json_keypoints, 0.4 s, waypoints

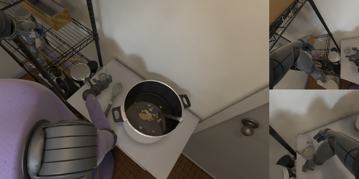R 498 -261 71, 77 22 -60, 20 -97 -9, 83, tips 17 -11 104, 26 92 107, 7 92 107. L 406 -79 484, 0 0 -100, -100 0 0, 83, tips 17 11 104, 26 -92 107, 7 -92 107. Camera -13 -354 916, 44 -12 -89, -9 -99 9
{"right": {"points": [405.6, -286.6, 143.0, 487.4, -210.6, 75.5, 508.3, -310.6, 66.0], "thumb": [16.6, -11.1, 103.9], "index": [26.3, 92.1, 106.8], "middle": [7.2, 92.1, 106.8]}, "left": {"points": [406.7, -79.6, 603.9, 355.1, -79.3, 484.1, 457.7, -79.3, 483.8], "thumb": [16.8, 10.8, 104.2], "index": [26.3, -91.8, 106.6], "middle": [7.2, -91.8, 106.6]}}

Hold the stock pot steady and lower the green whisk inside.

{"right": {"points": [381.5, -272.0, 146.4, 463.8, -196.6, 85.3, 471.3, -275.7, 56.4], "thumb": [16.6, 5.9, 105.9], "index": [26.3, 80.1, 106.8], "middle": [7.2, 80.0, 106.8]}, "left": {"points": [407.3, -79.2, 603.8, 355.8, -79.0, 483.9, 458.4, -79.0, 483.7]}}
